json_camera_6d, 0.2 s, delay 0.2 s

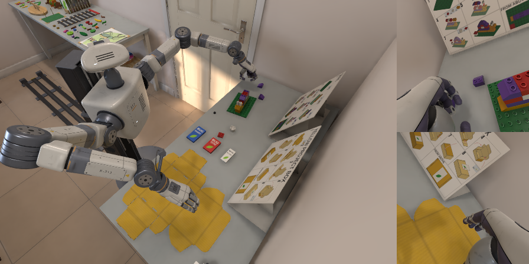R -64 260 819, 2 62 78, 97 17 -16, 96, tips 15 -12 123, 21 106 124, 4 106 125, -13 107 122, -28 104 102. L 314 -328 1340, 2 68 73, -97 -16 17, 18, tips 17 -24 106, 17 -70 107, 7 -44 75, -10 -40 66, -21 -39 60. Base. Camera 930, -2 -63 -78
{"right": {"position": [-0.064, 0.260, 0.819], "rotation": [0.234, -0.762, 0.604, 0.972, 0.170, -0.162], "gripper": 0.096, "thumb": [0.015, -0.012, 0.123], "index": [0.021, 0.106, 0.124], "middle": [0.004, 0.106, 0.125], "ring": [-0.013, 0.107, 0.122], "little": [-0.028, 0.104, 0.102]}, "left": {"position": [0.314, -0.328, 1.340], "rotation": [-0.229, 0.715, -0.660, -0.973, -0.156, 0.169], "gripper": 0.018, "thumb": [0.017, -0.024, 0.106], "index": [0.017, -0.070, 0.107], "middle": [0.007, -0.044, 0.075], "ring": [-0.010, -0.040, 0.066], "little": [-0.021, -0.039, 0.060]}, "base": [0.000, 0.000, 0.000]}

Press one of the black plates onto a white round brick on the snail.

{"right": {"position": [-0.063, 0.261, 0.819], "rotation": [0.234, -0.762, 0.604, 0.972, 0.170, -0.162], "gripper": 0.096, "thumb": [0.015, -0.012, 0.123], "index": [0.021, 0.106, 0.124], "middle": [0.004, 0.106, 0.125], "ring": [-0.013, 0.107, 0.122], "little": [-0.028, 0.104, 0.102]}, "left": {"position": [0.346, -0.368, 1.403], "rotation": [0.254, 0.690, -0.678, -0.966, 0.221, -0.137], "gripper": 0.017, "thumb": [0.017, -0.023, 0.106], "index": [0.017, -0.069, 0.107], "middle": [0.007, -0.044, 0.075], "ring": [-0.010, -0.040, 0.066], "little": [-0.021, -0.039, 0.060]}, "base": [0.000, 0.000, 0.000]}
